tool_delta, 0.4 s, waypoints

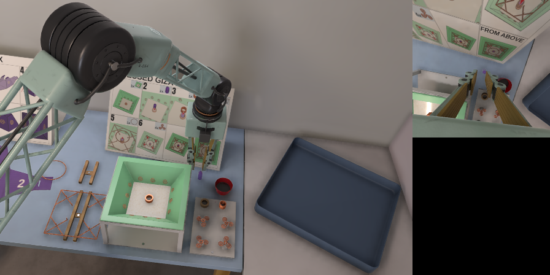R 80 1039 836, -2 100 -1, 100 2 -2, 28. Camera 1126, 7 73 67, 99 -10 0

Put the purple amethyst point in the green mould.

R500511515498501500499
